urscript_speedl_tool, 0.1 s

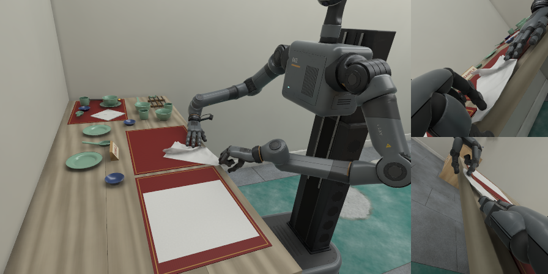R -20 580 1122, 0 94 -35, -1 -35 -94, 29, tips 58 103 74, 33 143 97, 6 153 101, -22 144 97. L 105 533 876, -47 87 16, 83 50 -26, 17, tips 17 -23 123, 26 -70 124, 6 -44 74, -13 -41 66. Base. Camera 1319, 2 42 91, 100 -5 0

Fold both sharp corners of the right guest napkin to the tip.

speedl(in_tool([0.000, 0.000, 0.000, 0.00, 0.00, 0.00]), a=5) # right
rq_move(182) # right
set_thumb([0.000, 0.000, 0.000]) # right
set_index([0.000, 0.000, 0.000]) # right
set_middle([0.000, 0.000, 0.000]) # right
set_ring([0.000, 0.000, 0.000]) # right
speedl(in_tool([0.004, -0.018, 0.001, 0.00, 0.00, 0.00]), a=5) # left
rq_move(217) # left
set_thumb([0.000, -0.015, 0.007]) # left
set_index([-0.001, 0.014, 0.000]) # left
set_middle([0.000, 0.000, 0.000]) # left
set_ring([0.000, 0.000, 0.000]) # left
set_base([0.000, 0.000, 0.00])
